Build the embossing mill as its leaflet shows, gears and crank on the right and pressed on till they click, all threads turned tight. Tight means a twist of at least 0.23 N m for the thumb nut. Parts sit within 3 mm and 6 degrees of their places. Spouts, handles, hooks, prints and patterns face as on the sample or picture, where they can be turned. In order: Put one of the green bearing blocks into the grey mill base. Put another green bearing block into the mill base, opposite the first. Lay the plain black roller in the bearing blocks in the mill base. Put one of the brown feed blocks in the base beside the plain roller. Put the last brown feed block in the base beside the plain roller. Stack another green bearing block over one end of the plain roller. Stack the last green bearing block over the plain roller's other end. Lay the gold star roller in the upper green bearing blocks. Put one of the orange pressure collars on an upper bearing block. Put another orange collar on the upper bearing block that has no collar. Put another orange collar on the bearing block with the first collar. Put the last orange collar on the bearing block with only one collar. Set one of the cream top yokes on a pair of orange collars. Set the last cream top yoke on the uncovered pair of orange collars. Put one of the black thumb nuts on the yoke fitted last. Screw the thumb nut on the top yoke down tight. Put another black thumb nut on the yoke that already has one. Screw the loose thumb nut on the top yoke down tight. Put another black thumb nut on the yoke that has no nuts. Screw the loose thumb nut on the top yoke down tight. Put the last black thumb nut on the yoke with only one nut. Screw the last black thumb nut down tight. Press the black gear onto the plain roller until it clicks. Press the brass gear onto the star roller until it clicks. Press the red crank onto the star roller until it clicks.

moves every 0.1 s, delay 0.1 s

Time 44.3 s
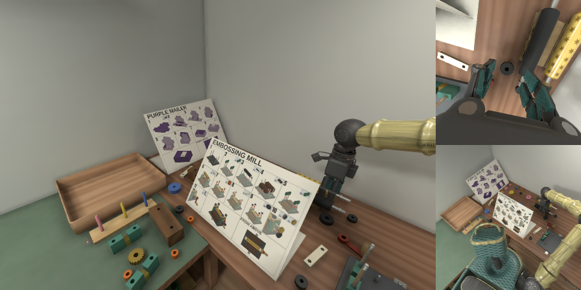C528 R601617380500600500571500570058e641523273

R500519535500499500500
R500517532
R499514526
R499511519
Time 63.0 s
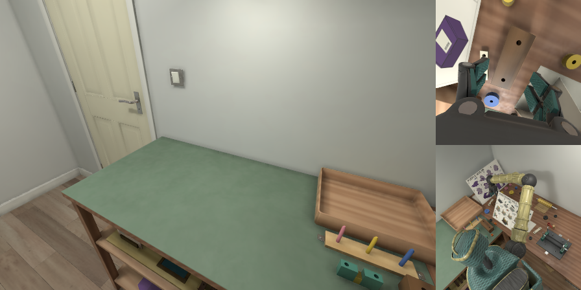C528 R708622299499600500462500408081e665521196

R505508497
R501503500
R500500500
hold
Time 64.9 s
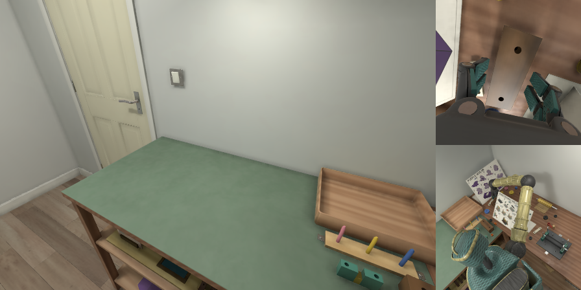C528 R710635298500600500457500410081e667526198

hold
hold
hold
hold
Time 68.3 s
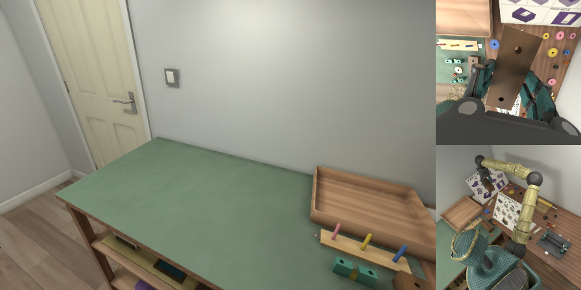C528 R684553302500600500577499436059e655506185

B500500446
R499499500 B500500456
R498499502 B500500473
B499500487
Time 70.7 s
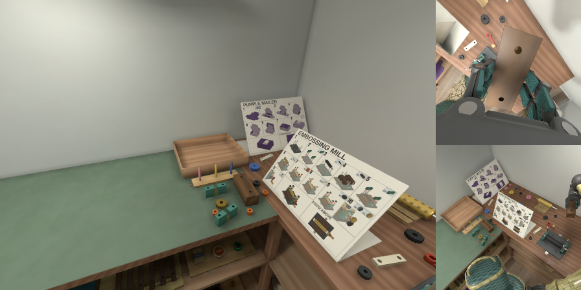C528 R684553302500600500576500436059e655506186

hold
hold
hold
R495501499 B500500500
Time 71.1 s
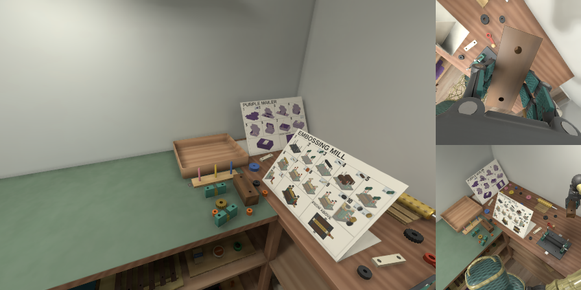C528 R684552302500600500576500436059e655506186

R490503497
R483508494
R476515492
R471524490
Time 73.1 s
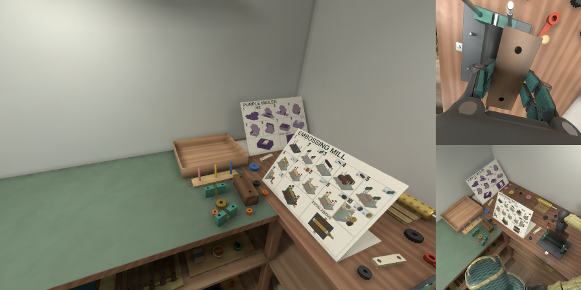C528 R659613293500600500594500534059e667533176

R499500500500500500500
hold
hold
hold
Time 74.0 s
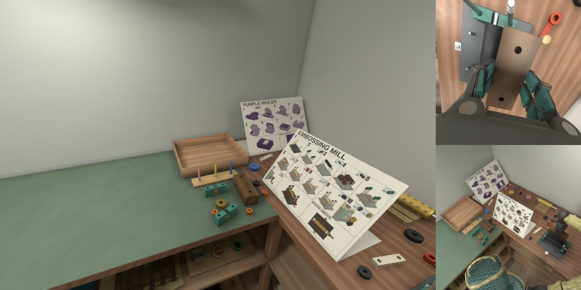C528 R659614293500600499594500534059e668533176

R500504500
R499504500
R499504500
R499504500
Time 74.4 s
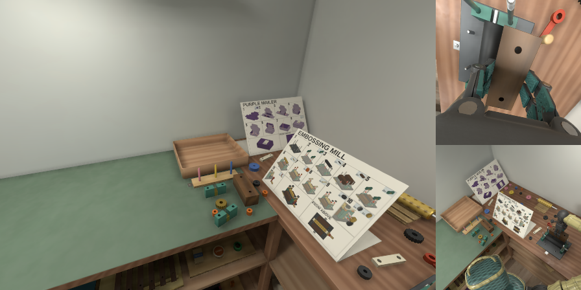C528 R659616293500600498594501535059e668532178

R499505500
R499505500
R500505500
R500505501
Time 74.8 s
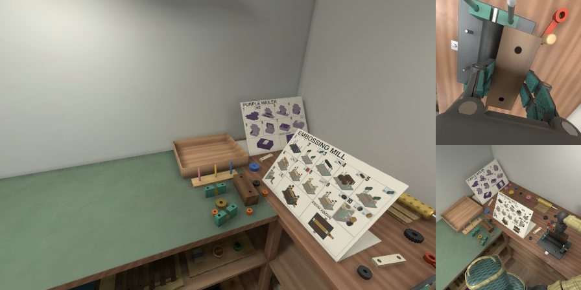C528 R659619293500600498594501535059e668533178

R499505500
R499504500
R499504500
R499504500
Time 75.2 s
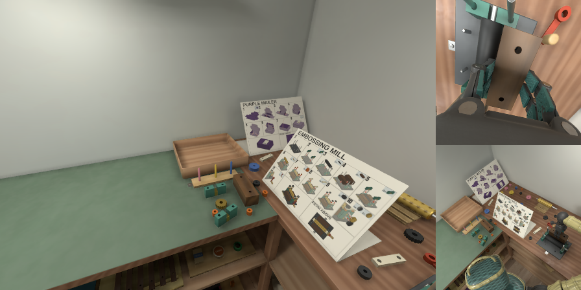C528 R659621293500600498594501535059e669534178

R499504500
R499504500
R499505500
R500505501
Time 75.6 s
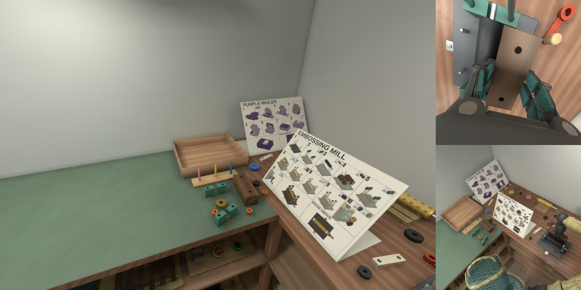C528 R659624293500600498594501535059e669534179

R500505501
R499504500
R499504500
R499505500
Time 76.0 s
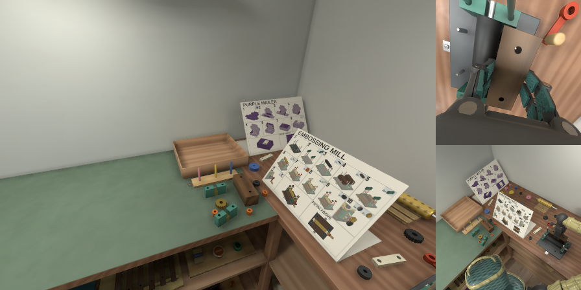C528 R659627293500600498594501535059e669535180

R500505500
R500504500
R499504500
R499504501
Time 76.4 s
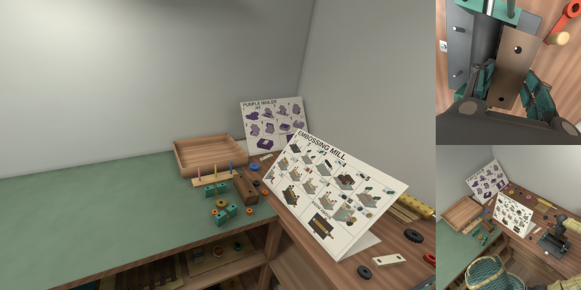C528 R659629293500600498594501535059e670536180

R499505501
R499505500
R499503500
R499499500
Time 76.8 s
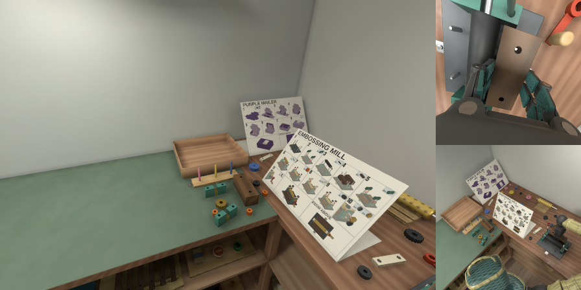C528 R659631293500600499594501535059e670536181

hold
hold
hold
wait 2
R500499500500500500510
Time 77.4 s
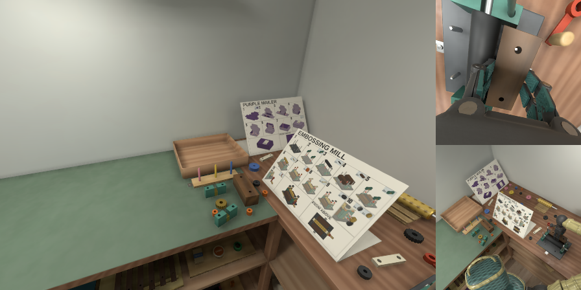C528 R659631293500600498594501535059e670536181

R500499500500500499504
hold
R499498500500500500500
R499494500
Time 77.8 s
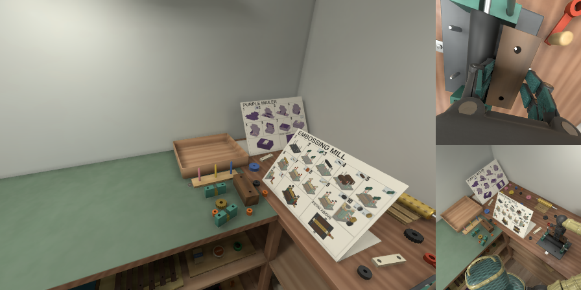C528 R659631293500600498594500535063e670536181

R497488500
R493482500500500500518
R484477501
R474474502
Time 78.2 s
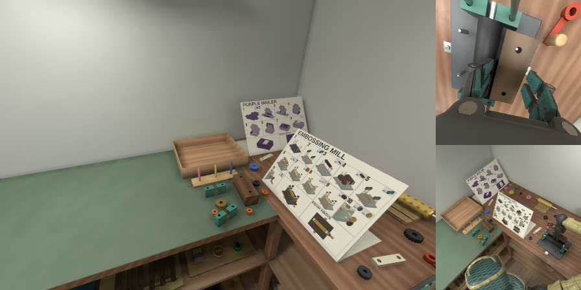C528 R657625293500600499594500535076e669535179

R464473505500501499500
R457473508
R454474512
R454476515500501500500
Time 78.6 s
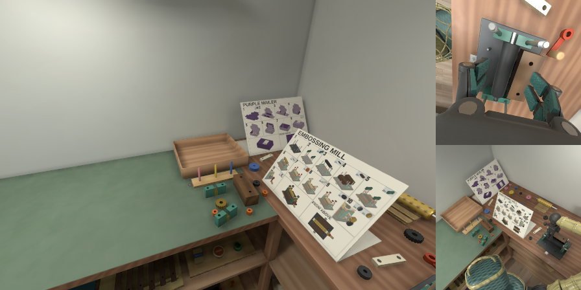C528 R641614296501600499594499534081e666527182

R454478520
R454480524500501500500
R455483528
R457485532500501500500
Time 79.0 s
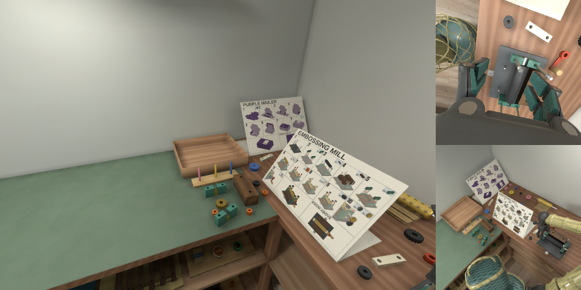C528 R622604304503600499594498533081e661514195

R459487535
R461490538
R462493540500501500500
R464495542
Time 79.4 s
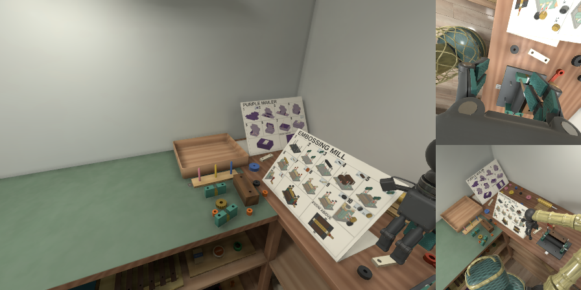C528 R605599319503600498595498532081e652502215

R465497544501501500500
R468499544
R469501545
R469503546501501501500
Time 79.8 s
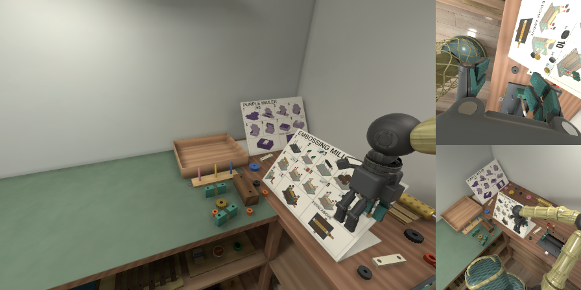C528 R589598340504600498595497531081e639497243

R470506546
R471507547
R472509547501501500500
R472510546
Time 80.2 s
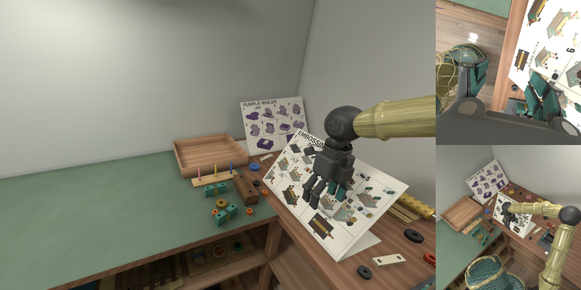C528 R578601357503600498595497530081e632498258

R471511546502501501500
R471512546
R471514545501501501500
R471516544501501501500
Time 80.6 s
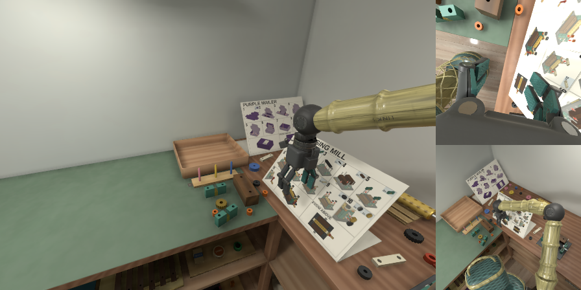C528 R566605377503600499596498528081e621503278

R470517543
R470518542502501501500
R468519540
R467520539e467523534
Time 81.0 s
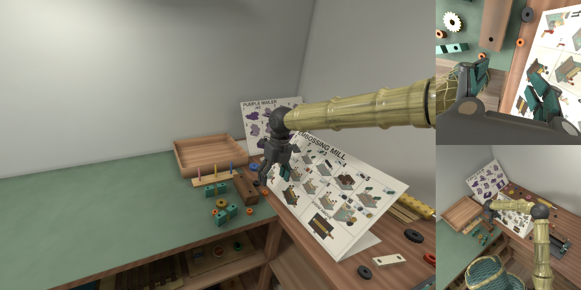C528 R553613395501600499596499527081e609513295

R467521536501501501500e466523532
R467522532
R472521525
R478519519
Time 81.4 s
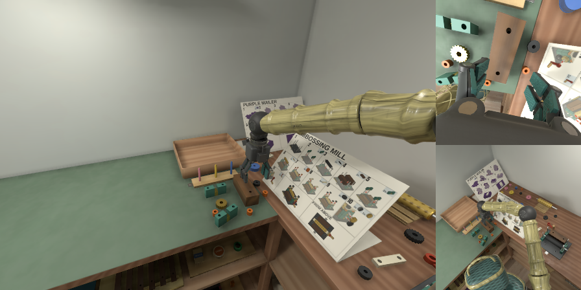C528 R538622409500600499597500526081e595523309

R486514512
R493508507
R497504502
hold
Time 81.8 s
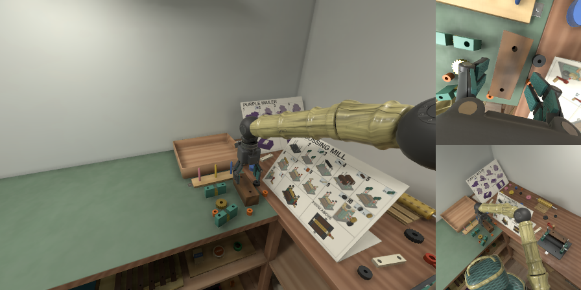C528 R533627414500600500597500526081e588529315

R500500500
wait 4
R501500499
hold
hold
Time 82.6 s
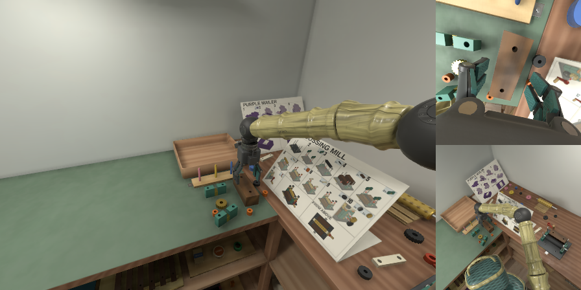C528 R533627413500600500597500526081e588530315

R500500500
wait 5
R499505499
R499510499500499500500
R499514499
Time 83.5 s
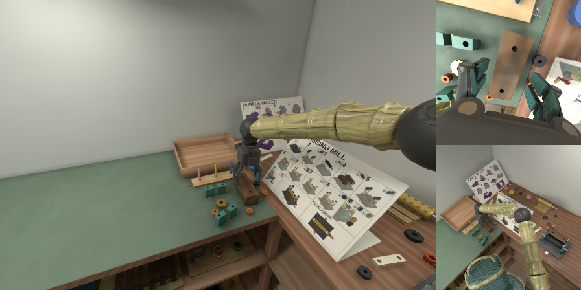C528 R533629413500600500596500527081e588531315

R499516499
R499514499
R500509500
R500504500
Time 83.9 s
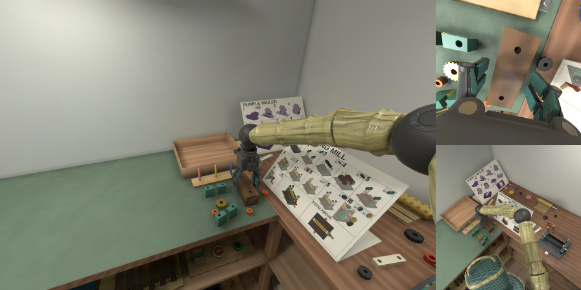C528 R532635413500600500596500527081e588533316

hold
R500500500500500500466
R500499500
hold
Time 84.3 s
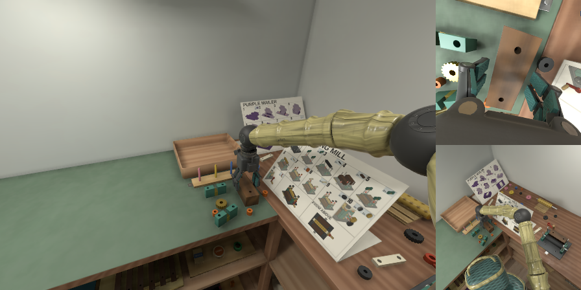C528 R533635413500600500596500527068e588534316

hold
hold
hold
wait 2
R500496500
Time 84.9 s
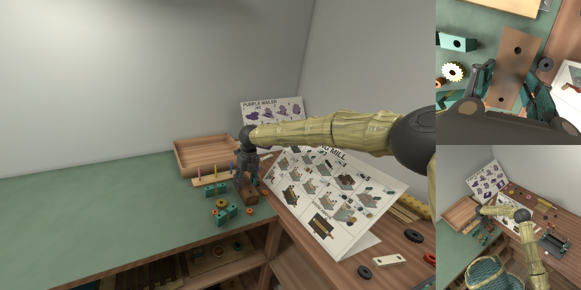C528 R532635413500600500596500527059e588534316

R502492499
R507485495
R514480489
R524476482e520477481
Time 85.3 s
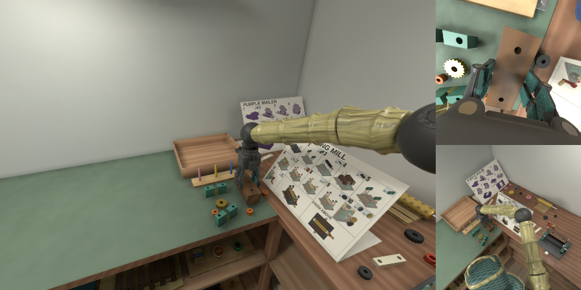C528 R535631411500600500596500527059e590532315

R530475475e527473475
R534476469e533473470
R535478464e534475468
R535481460499499500500e535476465
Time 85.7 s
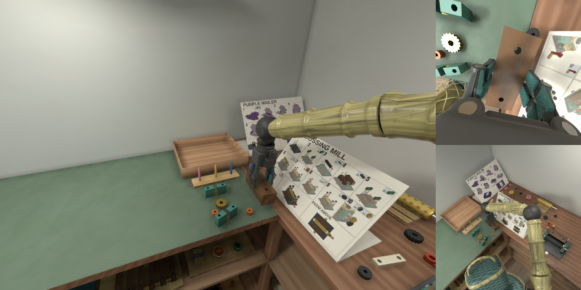C528 R549620398500600501596500527059e605518301

R533482458e534477463
R531484457499499500500e532479462
R530485456e531481460
R528486454499499500500e530483459
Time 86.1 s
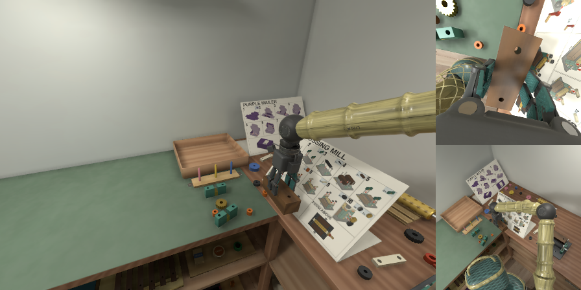C528 R561614382500600500596500528059e616511289

R528487453e529484458
R527488452499499500500e528486457
R526489451e527488455
R525491451499499500500e525490454
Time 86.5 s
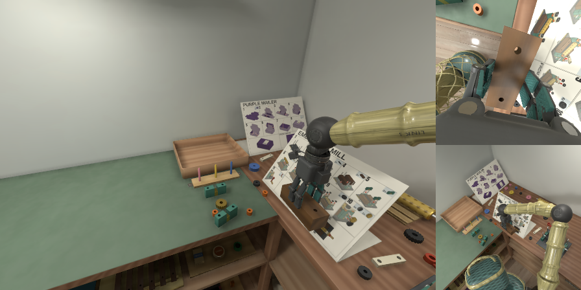C528 R575609359500600500596500530059e631502265

R524492451e524492453
R523492450499499500500e523494452
R523493449e523496450
R524494449499499500500e522498449
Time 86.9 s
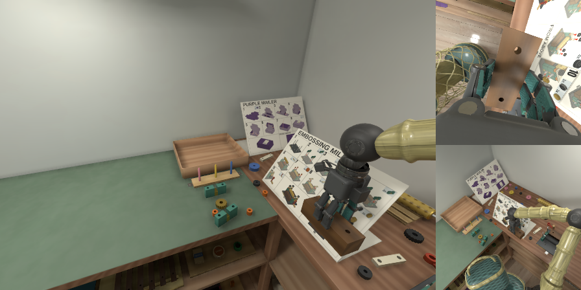C528 R583606340500600500595500531059e639500249

R524496450
R524497450499499500500
R524498450
R525499450499499500500
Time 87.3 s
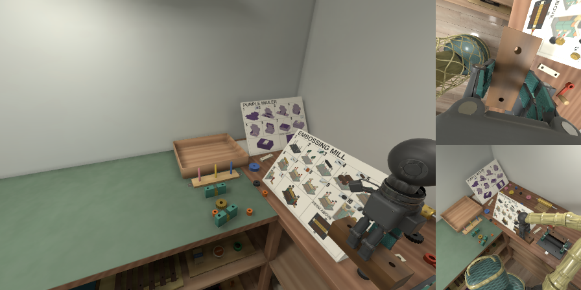C528 R594605319499600500595501532059e648500226

R526501451
R528502452500499499500
R531504454
R534507457499499500500
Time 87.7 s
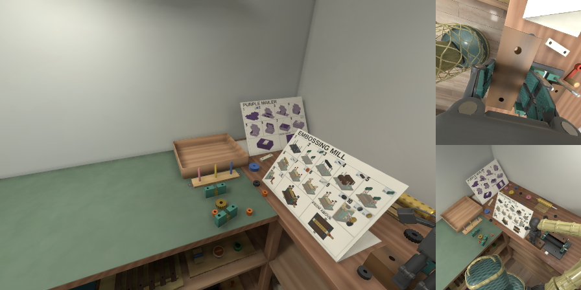C528 R607606296500600501594500534059e658510194

R538510462499499500500
R541512472
R540514480
R534515490499500499500
